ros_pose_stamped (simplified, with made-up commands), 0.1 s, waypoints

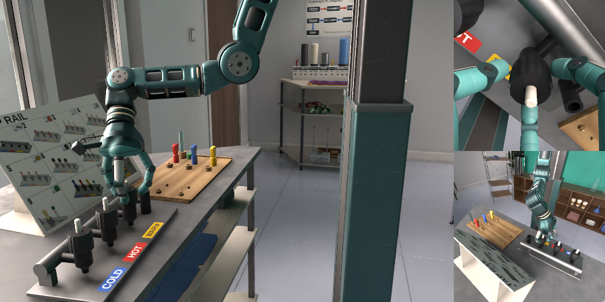R 420 166 102, -1 0 -100, 22 -98 -1, 46, tips 0 -31 152, 27 16 152, -27 16 152. Base. Camera 43 930 439, 18 -94 -29, -98 -18 -3
pose: {position: {x: 0.4201, y: 0.1658, z: 0.1016}, orientation: {x: -0.994, y: -0.109, z: 0.005, w: 0.002}}
gripper: {position: 0.0462}
thumb: {thumb_x: 0.0000, thumb_y: -0.0311, thumb_z: 0.1519}
index: {index_x: 0.0274, index_y: 0.0158, index_z: 0.1521}
middle: {middle_x: -0.0273, middle_y: 0.0157, middle_z: 0.1517}
base: {forward: 0.0000, left: 0.0000, turn_left: 0.000}

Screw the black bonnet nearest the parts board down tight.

pose: {position: {x: 0.4204, y: 0.1652, z: 0.1018}, orientation: {x: -0.992, y: -0.108, z: -0.004, w: -0.072}}
gripper: {position: 0.0498}
thumb: {thumb_x: 0.0000, thumb_y: -0.0322, thumb_z: 0.1519}
index: {index_x: 0.0285, index_y: 0.0163, index_z: 0.1521}
middle: {middle_x: -0.0292, middle_y: 0.0167, middle_z: 0.1517}
